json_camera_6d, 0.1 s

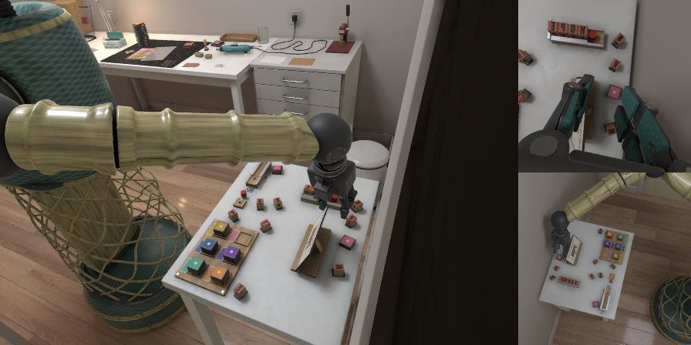R 178 68 708, 27 55 79, 81 31 -50, 41. Base. Camera 1427, -10 -76 -64
{"arm": {"position": [0.178, 0.068, 0.708], "rotation": [0.519, -0.775, 0.359, 0.810, 0.312, -0.497], "gripper": 0.041}, "base": [0.000, 0.000, 0.000]}

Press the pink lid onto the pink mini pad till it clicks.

{"arm": {"position": [0.208, 0.076, 0.716], "rotation": [0.493, -0.781, 0.382, 0.829, 0.290, -0.478], "gripper": 0.041}, "base": [0.000, 0.000, 0.000]}
